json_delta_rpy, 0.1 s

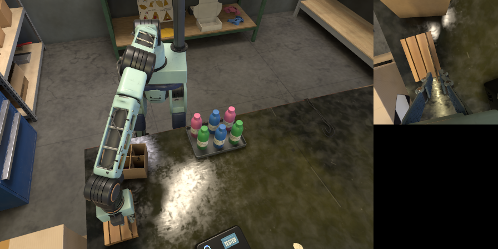R 694 -77 922, 0 1 -100, -23 97 1, 22. Base. Camera 909 104 1747, -60 5 -80, 6 100 2

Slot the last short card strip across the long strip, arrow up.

{"arm": {"position": {"x": 0.3, "y": -0.1, "z": -7.9}}}
